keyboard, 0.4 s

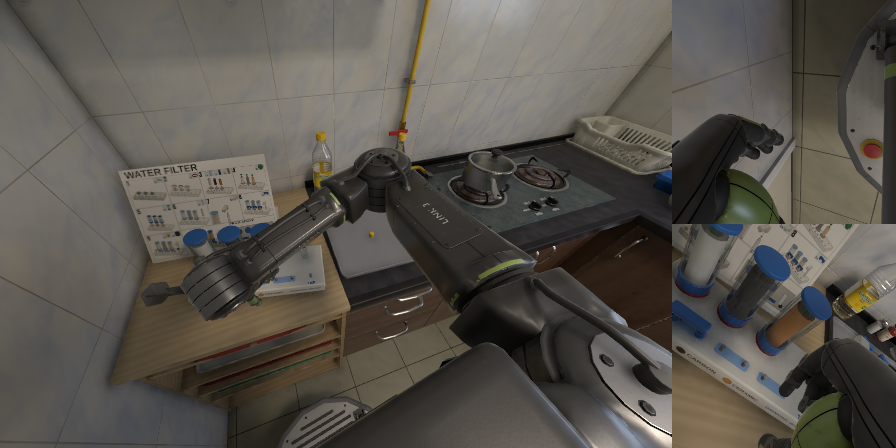R -172 455 250, 3 100 1, -14 0 99, 23, tips 15 20 125, 15 74 125, 7 44 74, -10 40 66, -22 39 60. L -235 948 -184, 54 61 -59, 69 -71 -10, 96, tips 15 12 123, 21 -106 124, 4 -106 125, -13 -107 122, -28 -104 102. Base. Head -25 45. Camera 1443, 0 71 71, 100 0 0

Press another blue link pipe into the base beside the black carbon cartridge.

R> d9 r3 s4
